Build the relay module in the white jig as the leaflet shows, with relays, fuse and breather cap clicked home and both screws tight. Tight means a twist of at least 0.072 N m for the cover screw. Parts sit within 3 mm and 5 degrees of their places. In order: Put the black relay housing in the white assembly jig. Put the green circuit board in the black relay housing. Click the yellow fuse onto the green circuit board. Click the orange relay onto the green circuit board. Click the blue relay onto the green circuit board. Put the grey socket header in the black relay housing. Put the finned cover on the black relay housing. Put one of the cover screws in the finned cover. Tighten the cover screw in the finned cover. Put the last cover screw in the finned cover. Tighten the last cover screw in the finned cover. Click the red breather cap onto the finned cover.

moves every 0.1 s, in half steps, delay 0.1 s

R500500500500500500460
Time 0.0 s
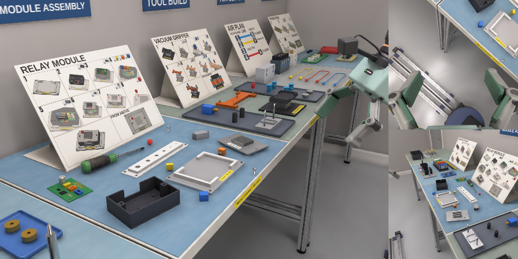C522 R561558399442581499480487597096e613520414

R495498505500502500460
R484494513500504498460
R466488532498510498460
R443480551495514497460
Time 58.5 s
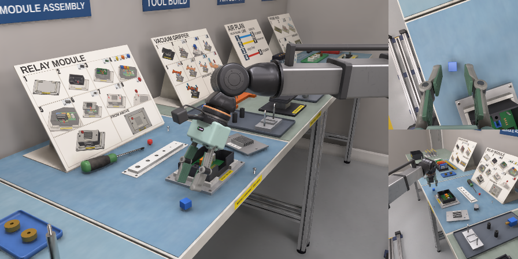C522 R496596418462587467434500575037e542547441

R492548491
R492542493500502500500
R495532495
R497522496
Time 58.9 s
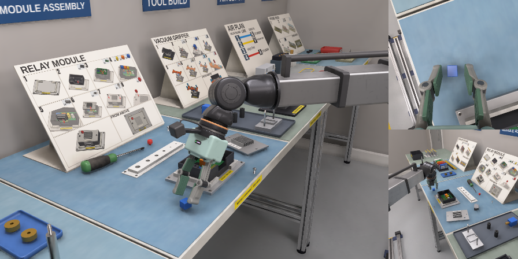C522 R495602416462587467434500575037e541552440

hold
hold
hold
R500500500500500500463
hold
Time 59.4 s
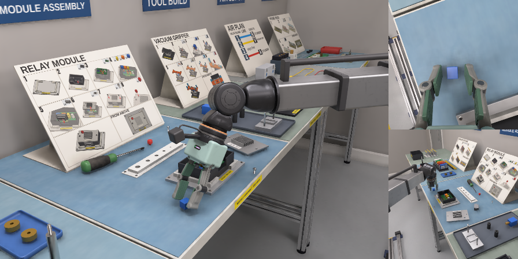C522 R495604416462587467435500576037e541554440

hold
hold
hold
hold
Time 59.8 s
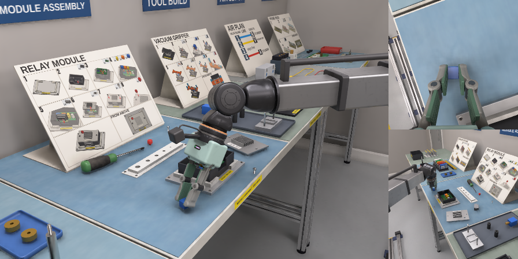C522 R495604416462587467435500576017e541554440

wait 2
R500492500
R500480500
R501458506500498500500
R503438516500494500500
R508422537500490500500
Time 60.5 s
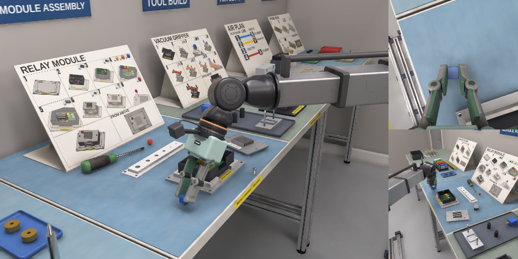C522 R495599417463587467434500575017e541550440

R513420563500484500500
R518432596500476500500
R524452622500470500500
R526484633500468500500
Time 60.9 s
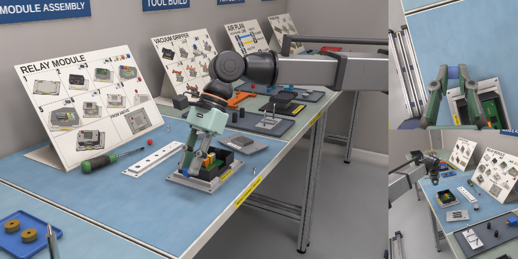C522 R497588430466587463426500567017e541540453

R528512631500468500500
R523536610500474500500
R518548584500480500500
R511546553500486500500
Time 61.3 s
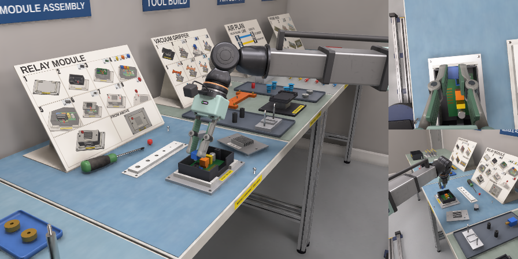C522 R501591448472586458417500555017e542543471

R506536527
R502522512
hold
hold
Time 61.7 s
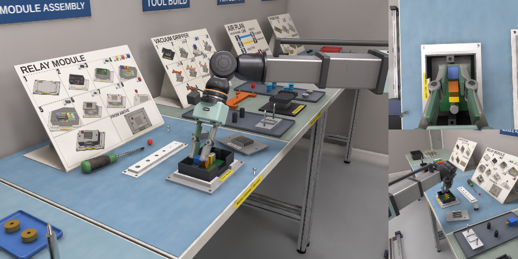C522 R502595451474586457415500552017e542547475

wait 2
R500502500
R500504498
R500506498
R500510498502498498500
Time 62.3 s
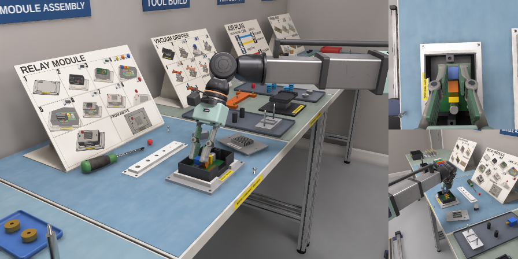C522 R502596451474586457415500552017e542548475

R502512498
R502516498
R500518500
R500520500
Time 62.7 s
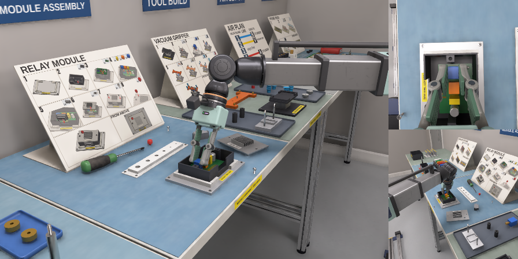C522 R502598451475587457414500552017e541549474

R500520500
R500520500
hold
hold
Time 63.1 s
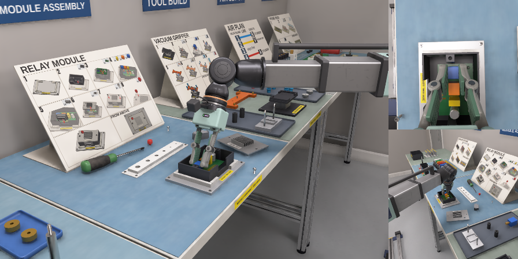C522 R502599451474587457414500552017e541550475

R500510500
R500504500
R500498500
R500494500
R500492500
hold
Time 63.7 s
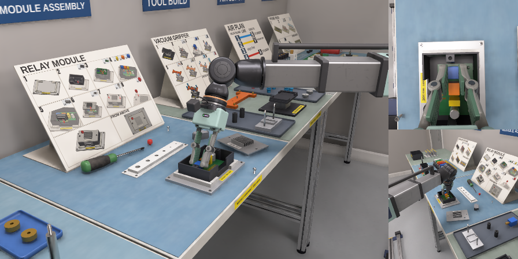C522 R502599451475587458414500552017e541550474

hold
hold
hold
R500502500
R500504500
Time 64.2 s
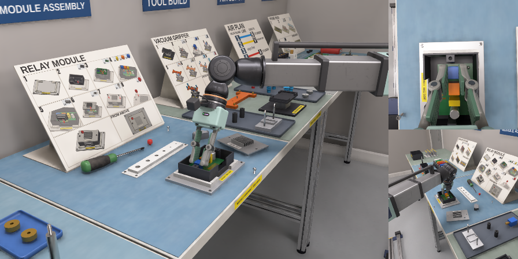C522 R502598451475587458414500552017e541549474

R500506500
R500508500500500500515
R500506500500500500511
hold
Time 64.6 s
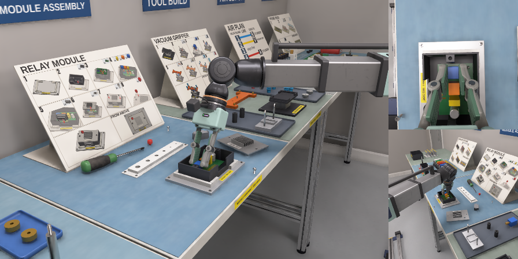C522 R502599451475587458414500552030e541550474

hold
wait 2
R500492500
R500480502
R501464514500502500500
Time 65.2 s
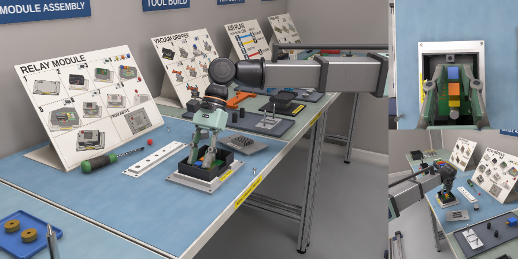C522 R502599451475587458414500552028e541550474

R503454534502506498500
R503450565504516497500
R506456595505524495500
R509468623507532492500
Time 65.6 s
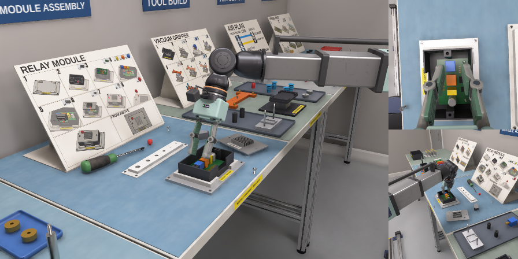C522 R502592457474588460417501556028e542543480

R510482643507540492518
R510494655507544492500
R511500659507546492500
R511506661507546492500
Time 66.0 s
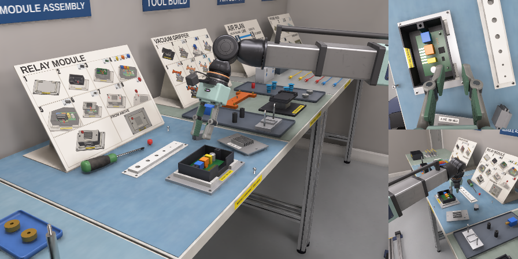C522 R504589479470590468430502572038e546540495

R511510657507546494500
R509516647507542496500
R507520631506538499500
R505522601504528499500
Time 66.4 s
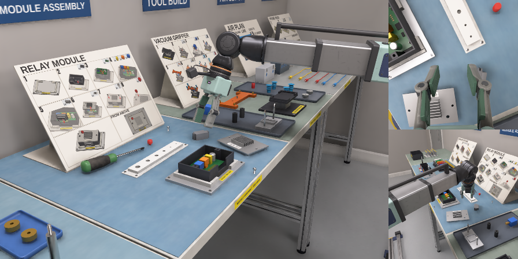C522 R505591504466592479450501586046e549541511

R503520571502518500500
R500514539502510500500
R500506518
hold
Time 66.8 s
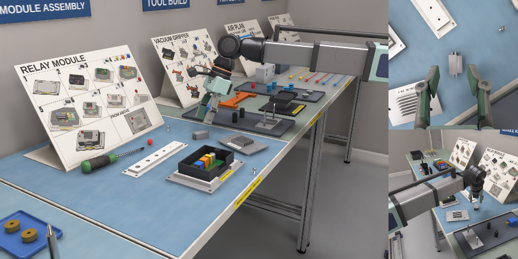C522 R506594515465592484459501591046e550543517

R500500502
hold
hold
R498508498
R496518499
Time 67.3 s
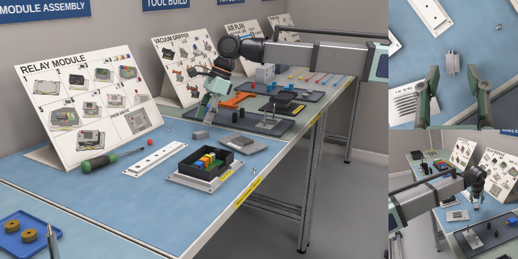C522 R506594515464592484459500591046e550543517

R493534497500498500500
R491546498
R491548498500496500500
R493546497
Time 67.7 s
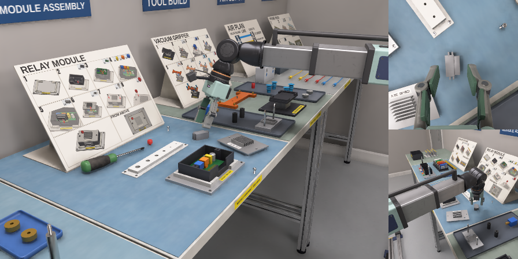C522 R505599515465592484459500591046e548548516

R496532499
R496522499
hold
hold
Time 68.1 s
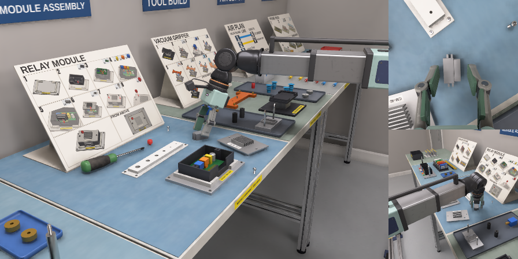C522 R504604515465592483458500591046e548552516

hold
R500500500500500500460
R500500500500500500460
R502500500500500500460
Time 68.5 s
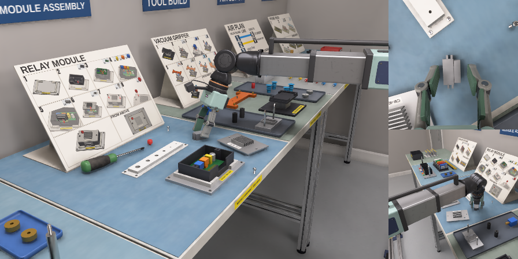C522 R504605515465592483458500591037e547552516

R502500500500500500473
hold
R500500500
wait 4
R500492500
R500482498502498500500
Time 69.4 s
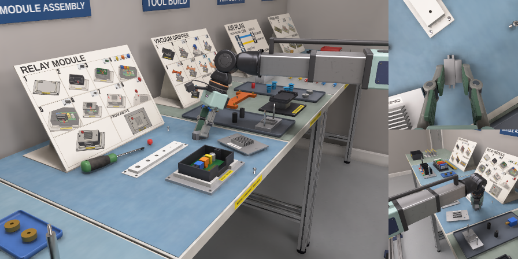C522 R504605515465592483458500591027e548552516

R502464491506490501500
R503450483512478499500
R506442468522458499500
R507442456530436498500
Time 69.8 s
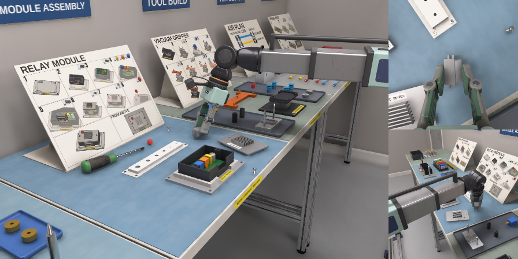C522 R504599513466593485452497587027e547546514

R510454443540414498500
R511464436544398495500
R512476432545388492500
R512482430545384489500
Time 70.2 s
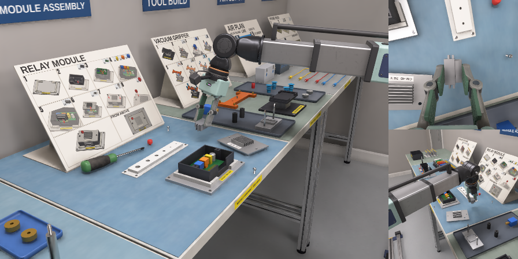C522 R506592505473596491418482554027e545539502

R513486428544380487500
R513488426541380483500
R513490426537378480500
R513492428534378477500
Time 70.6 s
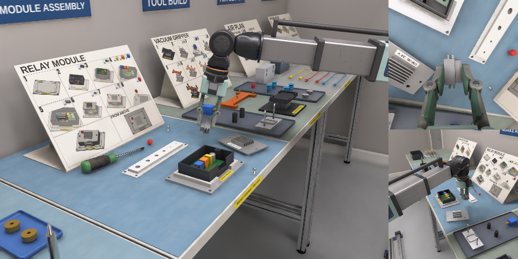C522 R508589493483599500402483489027e541536488

R513492428530378475500
R513494428527378472500
R513496426522378469500
R513496426521378465500
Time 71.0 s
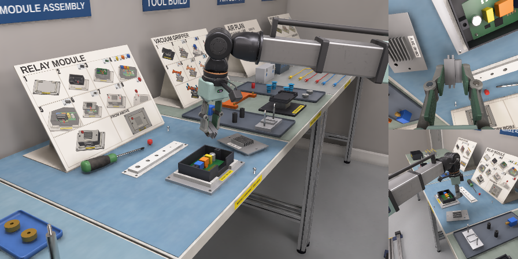C522 R510588482494599510430503429027e538535473

R513498426517378464500
R513500426514378460500
R513502426509378457500
R513502426507380454500
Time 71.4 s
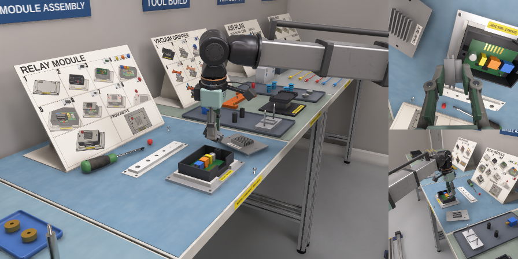C522 R512588471503598518482518403027e535535462

R513506426504382452500
R513508428502384451500
R514514430498394453500
R511518436497410458500
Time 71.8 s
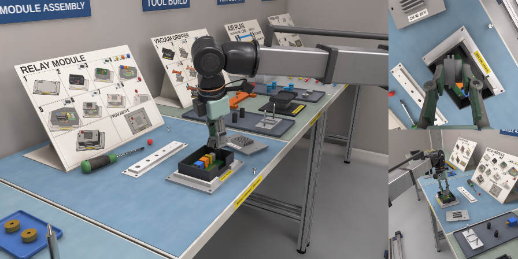C522 R514589460513595527549517414027e531537448

R510518449497434466500
R506516462497456476500
R504510479497476486500
R502506489499488494500
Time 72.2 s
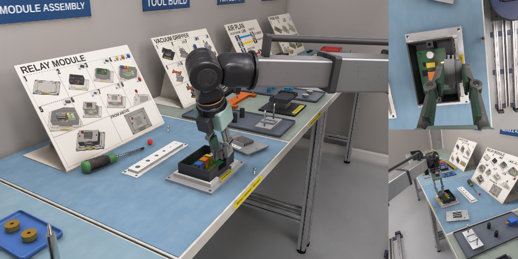C522 R515592450521592533583501444027e528541436

hold
hold
hold
hold
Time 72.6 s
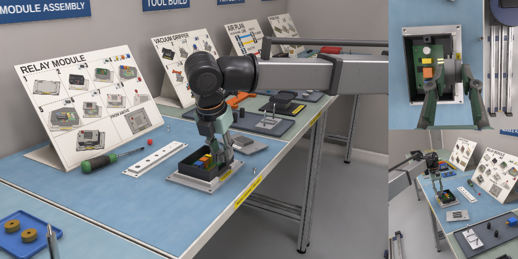C522 R516592450521592533585500447027e528541436

R502502500
R502504500
R502508500500498500500
R502514500
R500518500
R500516500
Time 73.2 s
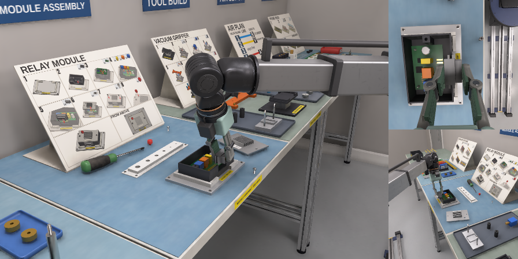C522 R516594449521592533585500447027e529543436

R500514500
hold
hold
hold
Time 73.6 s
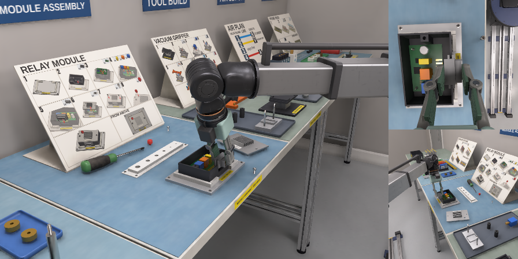C522 R516596449521592533585500447027e529545436

hold
R500504500
R500508500
R500514500
R500518500
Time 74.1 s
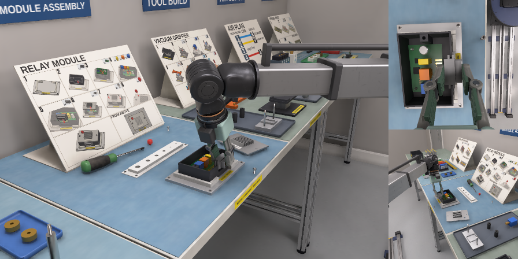C522 R516597449521592533585500447027e529546436

R500518500
R500514500500500500514
R500508500500500500511
hold
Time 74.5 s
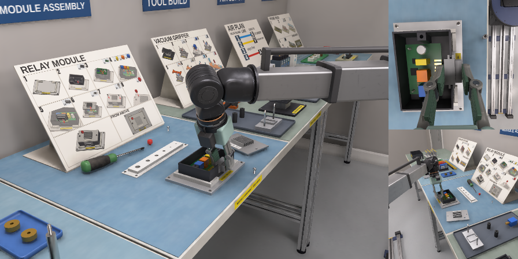C522 R516599449521592533585500447028e529548436

hold
hold
hold
R500492500
R501482504
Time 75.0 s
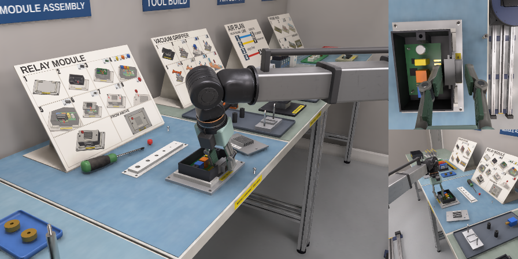C522 R516599449521592533585500447038e529548436

R505466515498502502500
R513454532495506505500
R523452563490512510500
R535456591485516515500
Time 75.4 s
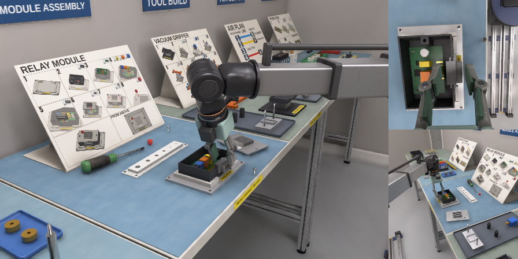C522 R517594452520593532584501446038e531542441

R546470619480522521500
R553484636476526523532
R555496646472528524500
R556504648472530524500
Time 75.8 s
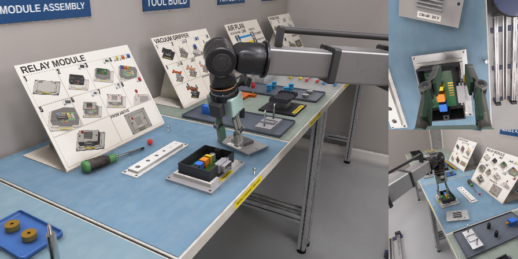C522 R524590471512597519577503436038e543536465

R554514638474528522500
R548518623477524519500
R536520595482518514500
R524518566489512508500
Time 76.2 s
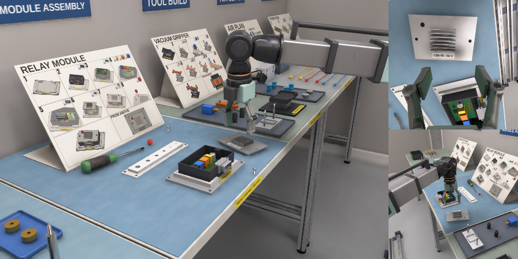C522 R532592492503600504566501425070e556538489

R514512538
hold
hold
R502502502500500500500
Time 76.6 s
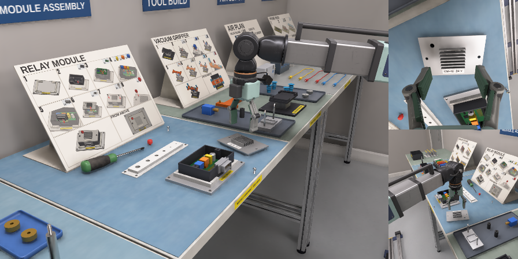C522 R534593498500600500563500423070e559539494

hold
R500500500
R500500500
R500508500
R500518500
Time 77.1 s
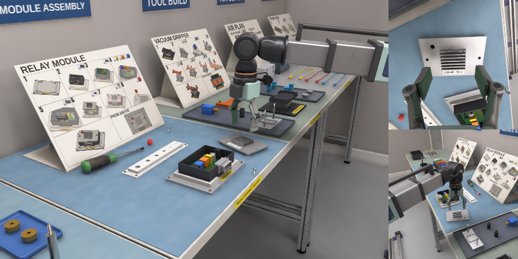C522 R535594499500600500563500423070e559539494

R500534500
R500546500
R500550500
R500546502
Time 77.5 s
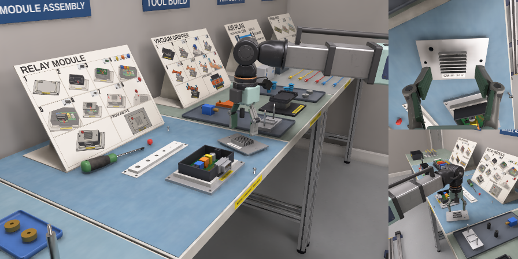C522 R535599499500600500563500423070e559544494

R500534502
R500522500
R500512500
hold
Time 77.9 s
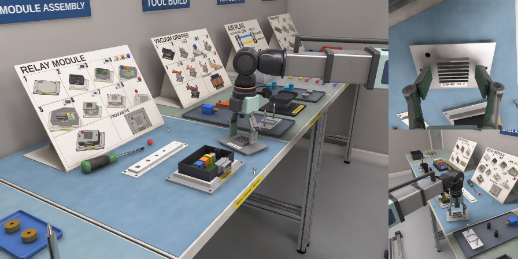C522 R535604499500600500564500423070e559548494

hold
R500500500498500500460
R500500500498500500460
R500500500500500500460
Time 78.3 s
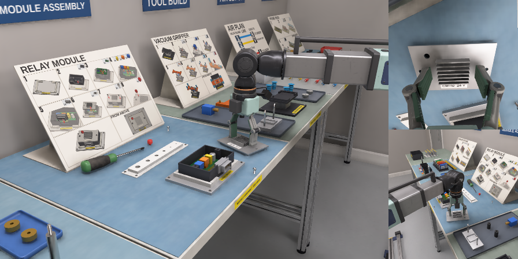C522 R535605499500600500564500423070e559548494

hold
R500500500500500500460
R500500500500500500490
R500500500500500500490
R500500500500500500490
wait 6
R500492498500498500500
R497480495500494500500
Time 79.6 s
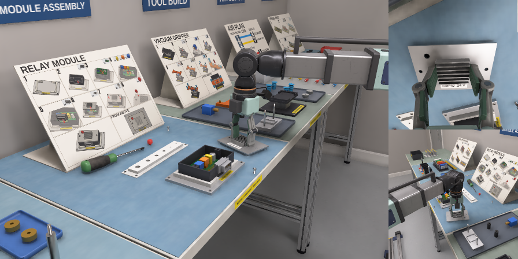C522 R535605499500600500564500423052e559548494

R490462484500480500500
R480448472500460500500
R467442452500432500500
R455444434500408500500
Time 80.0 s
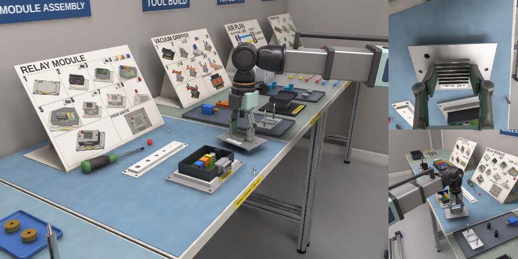C522 R532598495500600500577500436052e557543491

R446454419500390500500
R440464410500378500500
R437474407500374500500
R435480403498370500500
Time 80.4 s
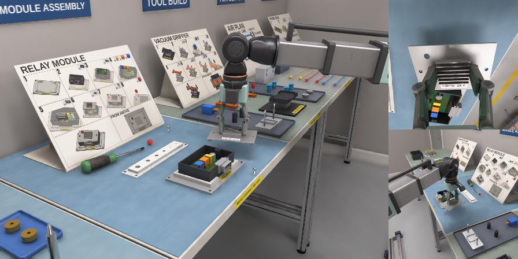C522 R523591482500600500600500493052e548537480

R434488401498370500500
R434492401498372500500
R440500408500382500500
R446506417500396500500
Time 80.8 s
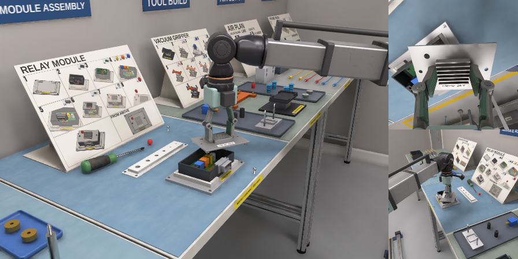C522 R514590468500600500585500552052e540536470

R458510435498422500500
R468510454498446500500
R482506473498470500500
hold
